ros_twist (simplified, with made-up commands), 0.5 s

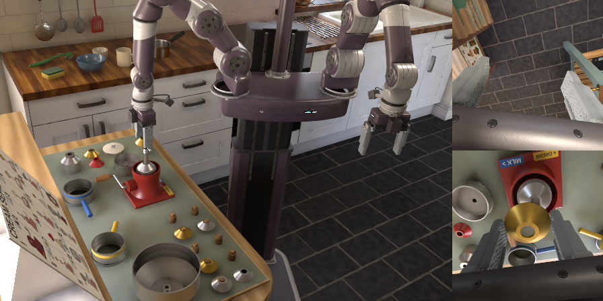R 111 -473 223, 0 -1 -100, 91 42 -1, 57. L 408 199 362, 0 0 -100, 0 100 0, 94. Base. Camera 1426 -410 1012, -84 14 -53, 12 99 6

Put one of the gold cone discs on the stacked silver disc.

right_twist: {linear: {x: -0.007, y: -0.004, z: -0.001}, angular: {x: 0.00, y: 0.00, z: 0.00}}
right_gripper: {position: 0.048}
left_twist: {linear: {x: -0.008, y: -0.004, z: 0.003}, angular: {x: 0.00, y: -0.01, z: 0.00}}
left_gripper: {position: 0.094}
cmd_vel: {linear: {x: 0.023, y: 0.010}, angular: {z: -0.001}}
